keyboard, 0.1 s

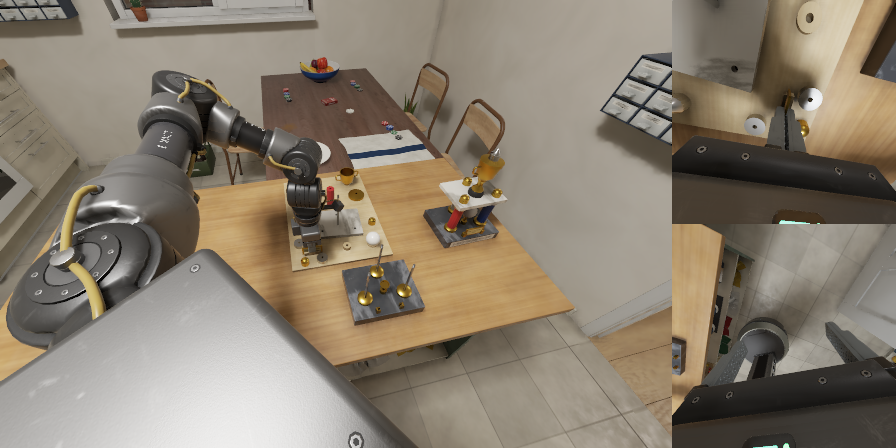R 578 372 53, 0 100 0, 76 0 -65, 110. L -71 600 454, 0 100 -1, 20 -1 -98, 2. Base. Head 41 48. Camera 637, 0 74 67, 100 0 0

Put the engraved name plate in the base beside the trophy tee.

L> r9 x2
